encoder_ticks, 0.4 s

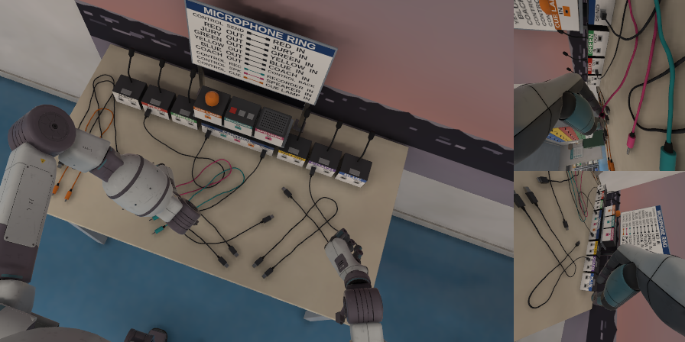R joints -10 60 15 127 53 -43 -47, 561 -443 215, 62 -35 -70, 50 87 1, 11, tips 21 36 153, 23 81 155, 8 54 93. L joints 98 22 -135 109 42 -111 98, 557 240 68, -12 81 -58, -97 -22 -11, 0, tips 20 -44 153, 25 -72 155, 9 -56 79. Torso joints 547. Base. Camera 218 -181 1477, 34 5 -94, 34 -94 7
1929,2736,2219,3493,2646,1556,1511,11,21,36,153,23,81,155,8,54,93,3161,2302,514,3285,2528,783,3164,0,20,-44,153,25,-72,155,9,-56,79,547,0,0,2048

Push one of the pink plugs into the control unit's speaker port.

1929,2736,2218,3492,2646,1556,1511,11,21,36,153,23,80,155,8,55,92,3202,2263,455,3327,2401,861,3100,0,22,-60,148,27,-55,150,9,-56,78,547,0,0,2048
